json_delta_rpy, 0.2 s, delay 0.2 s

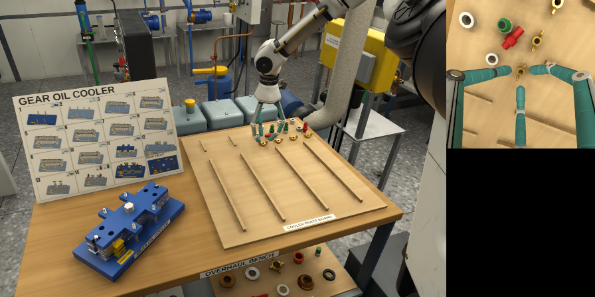R 208 -734 895, 0 1 -100, -35 94 1, 33, tips 0 -23 199, 20 11 199, -20 12 199. Base. Camera 244 213 1483, 9 -82 -56, -99 -12 1

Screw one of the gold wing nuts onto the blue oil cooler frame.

{"arm": {"position": {"x": 0.0, "y": -0.5, "z": -1.9}, "rotation": {"roll": -0.3, "pitch": 0.3, "yaw": 0.6}}}
